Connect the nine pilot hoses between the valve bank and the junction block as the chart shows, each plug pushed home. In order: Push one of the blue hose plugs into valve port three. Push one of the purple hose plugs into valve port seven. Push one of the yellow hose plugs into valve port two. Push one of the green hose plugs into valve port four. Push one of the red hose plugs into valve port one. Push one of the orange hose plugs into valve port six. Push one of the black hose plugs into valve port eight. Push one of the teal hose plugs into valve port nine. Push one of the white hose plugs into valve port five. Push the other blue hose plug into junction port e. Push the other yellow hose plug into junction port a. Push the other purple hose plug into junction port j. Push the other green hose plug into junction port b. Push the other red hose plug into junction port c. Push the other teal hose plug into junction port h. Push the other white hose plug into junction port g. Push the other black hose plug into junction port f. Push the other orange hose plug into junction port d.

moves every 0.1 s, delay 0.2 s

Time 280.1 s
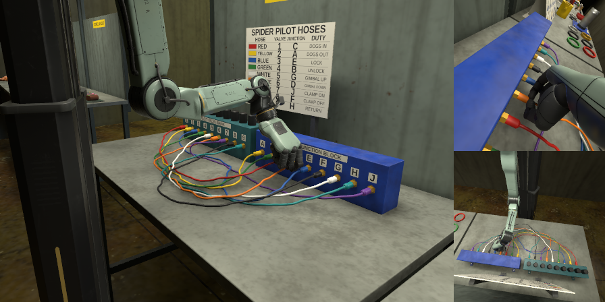C517 R545590501504597523557517420000t522551629i525569630m508552579r487550570e456527455

hold
R510499509m500501499r500501499
R505500505t503510492i502488493m500500502r500500502
R500500501t501496498i500499498m500500507r500499506
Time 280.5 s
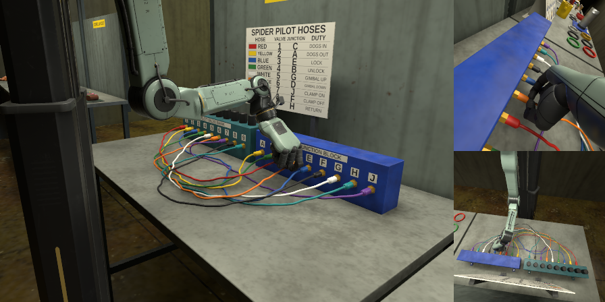C517 R545589501504597523557517420000t522551629i525570631m508553576r487551568e456527455

R500500500t501485501i499507500r500497509
R501499501t501484502i499509501m499500507r500498508
R499498500t500488501i498508501m499500507r500500506
R498495499t500496499i499503500m500499506
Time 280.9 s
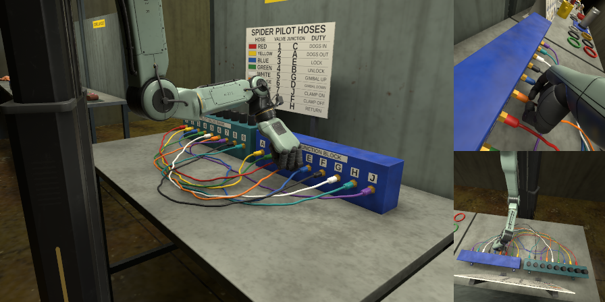C517 R545589501504597524558517420009t522536629i524576631m508553585r487548578e455527454

R498491499t500500499m500500502r500500501
R498488499500499500500i500499500m500500501
R496482498499498500500
R491475496498496499500t500498500i500502500
